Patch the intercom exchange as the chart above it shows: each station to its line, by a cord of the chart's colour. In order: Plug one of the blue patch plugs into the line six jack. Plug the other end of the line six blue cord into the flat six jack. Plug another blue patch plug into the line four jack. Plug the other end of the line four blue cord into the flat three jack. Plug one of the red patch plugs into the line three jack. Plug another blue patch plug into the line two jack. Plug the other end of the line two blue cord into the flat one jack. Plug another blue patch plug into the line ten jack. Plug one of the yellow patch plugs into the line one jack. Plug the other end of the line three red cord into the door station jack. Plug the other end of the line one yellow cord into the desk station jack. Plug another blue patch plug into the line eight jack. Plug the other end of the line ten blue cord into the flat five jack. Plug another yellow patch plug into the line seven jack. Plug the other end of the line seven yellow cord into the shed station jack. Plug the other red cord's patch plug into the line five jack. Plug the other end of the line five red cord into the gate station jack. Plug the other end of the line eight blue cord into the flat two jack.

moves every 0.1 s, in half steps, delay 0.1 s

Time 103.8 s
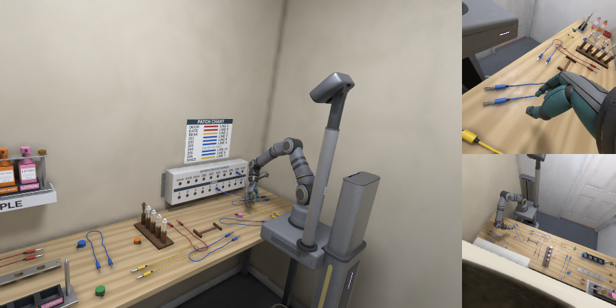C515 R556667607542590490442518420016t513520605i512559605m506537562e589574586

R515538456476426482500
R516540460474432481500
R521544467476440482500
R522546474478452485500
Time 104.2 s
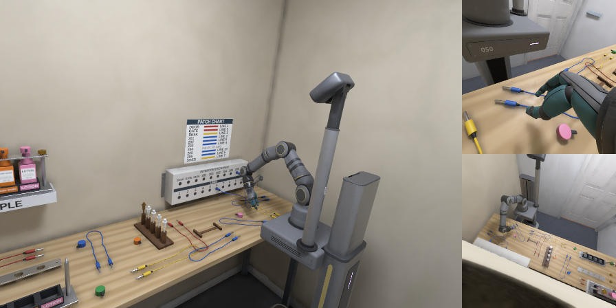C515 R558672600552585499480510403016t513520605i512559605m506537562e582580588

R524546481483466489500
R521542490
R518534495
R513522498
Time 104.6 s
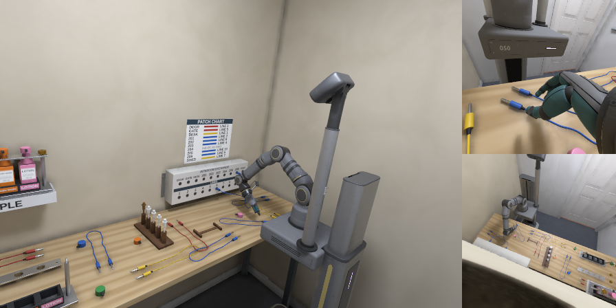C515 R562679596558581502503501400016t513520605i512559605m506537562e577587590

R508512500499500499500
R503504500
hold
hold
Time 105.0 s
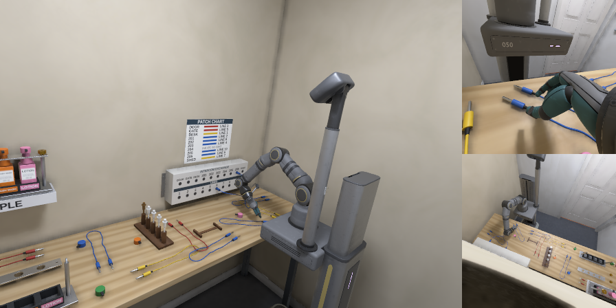C515 R563682596559581502503500400016t513520605i512559605m506537562e576589591

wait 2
R514508503
R527520504500502500500
R541532503
R544538503
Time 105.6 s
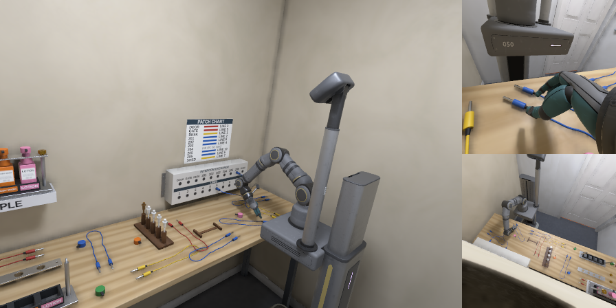C515 R565683596559581502503500400016t513520605i512559605m506537562e577589592

R540540502
R531536502
R521530501
R513522501
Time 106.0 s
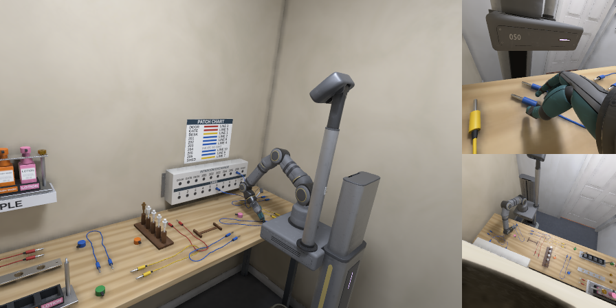C515 R571689597559581501502500400016t513520605i512559605m506537562e578591594

hold
R501506501
hold
hold
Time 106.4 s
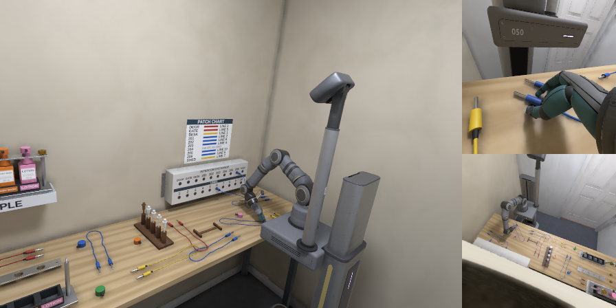C515 R572691597559581501503500400015t513520604i513559605m506537562e578592594

Rt499503500i500497500
Rt499505500i500495500
hold
Rt499505500i500494500
Rt499505500i500493500
Rt499505500i500493500
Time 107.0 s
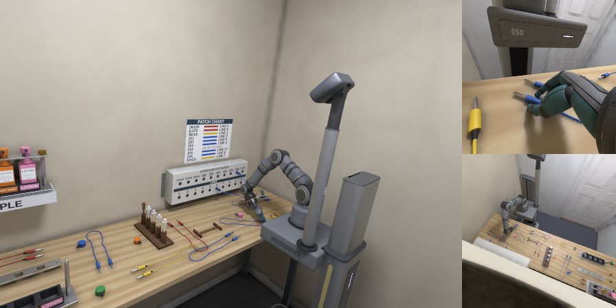C515 R572691596559581501502499400010t513524605i513557606m506537562e578592594

Rt500505500i501491499
Rt500505500i501490499
Rt500505500i501490499
Rt500506498i501491497
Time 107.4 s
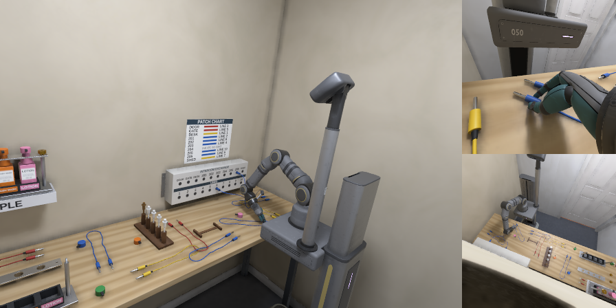C515 R572691596559581501502499400003t513529605i513552607m506537562e578592594

Rt500512495i502485494m500500498
Rt501517493i503481492m500500497
hold
Ri503481493m500500497
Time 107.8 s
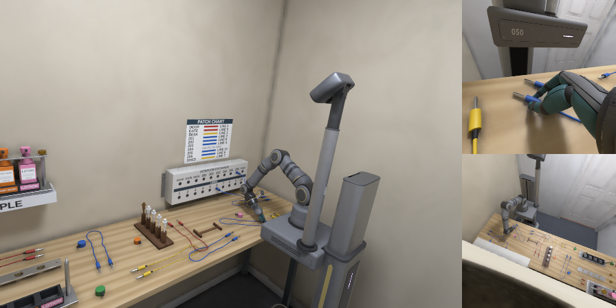C515 R572691597559581501502500400002t514529605i514550606m506537560e578592594

hold
hold
Ri497481492m500500497
hold
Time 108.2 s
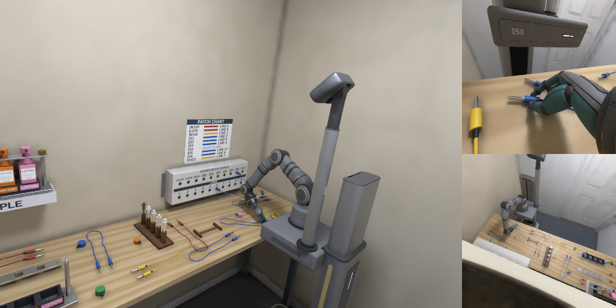C515 R572692597559581501503500400000t514530604i521549607m506537557e578592594

Rt502516494i495481491
Rt503516494m500500498
hold
Rt505517494m500501498
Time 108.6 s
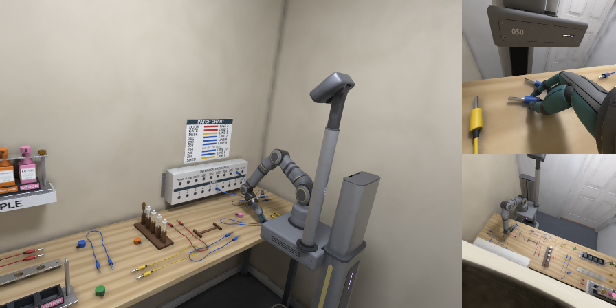C515 R572691597559581501502500400000t513530604i520549606m506537554e578592594

hold
R501498501
R501480501e498484490
R500456503501504501500
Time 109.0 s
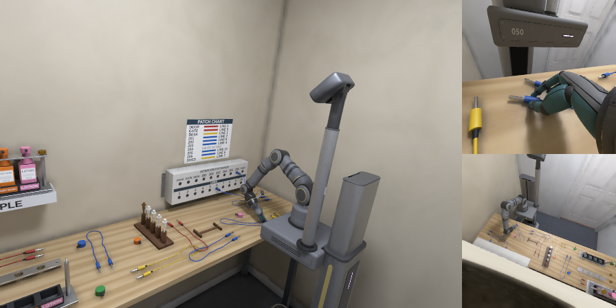C515 R572691597559581501503500400001t514529604i519549606m506538553e578592594

R495434509511516508500t506515495i497484493
R490420516523530516500t504510497i496489496
R485416527534546525500t503509498i497491497
R480416536540554527500t500511497i500492498
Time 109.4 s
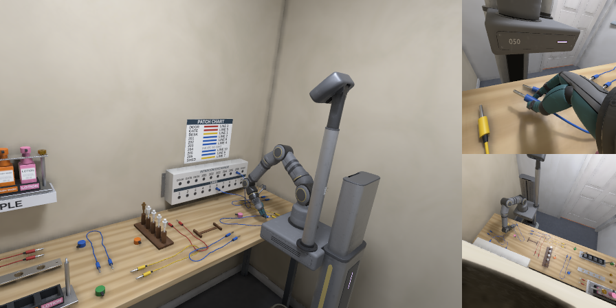C515 R571682598555584502493507400003t516528605i514549606m506538553e581584591

R475420543543562530500
R473426546543564530500t499510497i501491497m500500501
R470432549542566529500
R469438550539568529500
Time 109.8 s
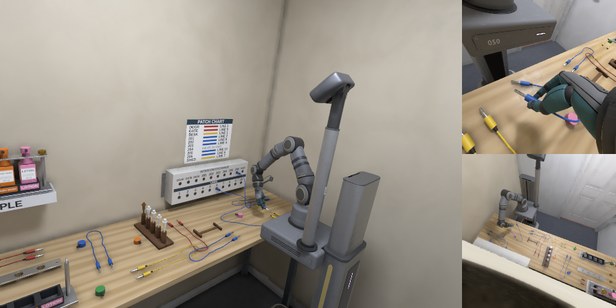C515 R567670605542590507460525412002t516529605i513550606m506538553e591571583

R467442552536570529500
R467444554533572529500
R467446554530572529500
R467446554529574531500
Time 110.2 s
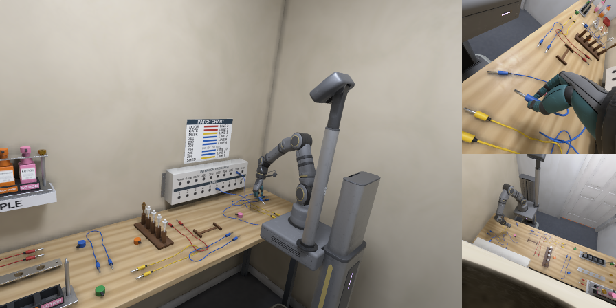C515 R561661613532594511427531439002t515529605i513551606m506538554e597563575

R467448554526574531500
R467448554523576531500t499509497i502490497
R469448553520576531500
R469448553519576532500
